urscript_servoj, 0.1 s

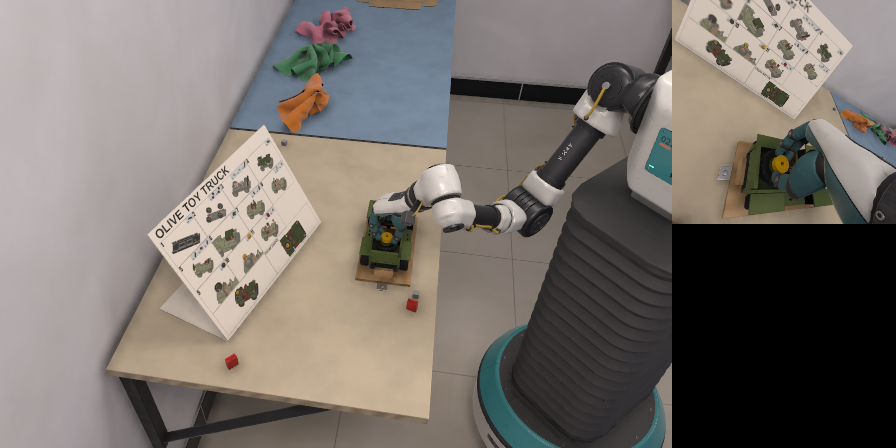R joints 29 5 99 -30 -105 54, 497 -354 891, 1 0 -100, 37 -93 0, 20, tips 14 29 124, 24 64 125, 6 64 125, -10 40 61, -21 40 55. Torso joints 311. Base. Camera 1146 373 1877, -41 -59 -70, -82 58 -1
servoj([0.4979, 0.0903, 1.7272, -0.5264, -1.8374, 0.9446])
rq_move(201)
set_thumb([0.014, 0.029, 0.124])
set_index([0.024, 0.064, 0.125])
set_middle([0.006, 0.064, 0.125])
set_ring([-0.010, 0.040, 0.061])
set_little([-0.021, 0.040, 0.055])
set_torso([0.311])
set_base([0.000, 0.000, 0.0000])

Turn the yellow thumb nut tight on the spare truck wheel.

servoj([0.4850, 0.1025, 1.7517, -0.4913, -1.8213, 0.8987])
rq_move(187)
set_thumb([0.015, 0.026, 0.124])
set_index([0.024, 0.066, 0.125])
set_middle([0.006, 0.067, 0.125])
set_base([0.000, 0.000, -0.0003])
